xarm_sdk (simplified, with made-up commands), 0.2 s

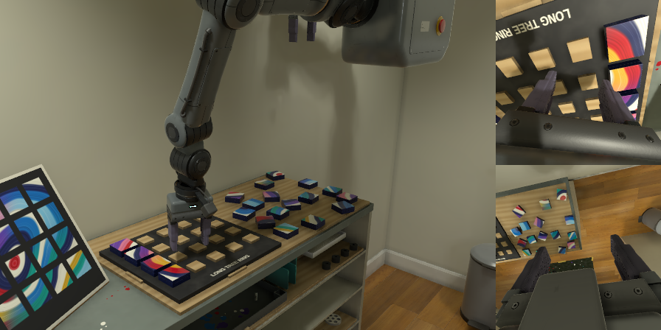R 407 -157 508, 0 0 -100, 0 -100 0, 94. L 201 554 76, 13 -6 -99, 43 91 0, 64. Base. Camera -545 1195 577, 63 -71 -31, -75 -66 1
right.set_servo_cartesian([406.7, -156.9, 508.2, 179.9, 0.0, 0.0])
right.set_gripper_position(850)
left.set_servo_cartesian([201.3, 554.2, 76.0, 179.8, 8.1, 154.8])
left.set_gripper_position(581)
base.move(0.0, 0.0, 0.0)

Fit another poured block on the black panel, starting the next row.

right.set_servo_cartesian([406.8, -157.0, 508.3, 179.9, 0.0, 0.0])
left.set_servo_cartesian([231.2, 498.8, 77.5, 179.9, 6.9, 136.0])
base.move(0.0, 0.1, 0.0)
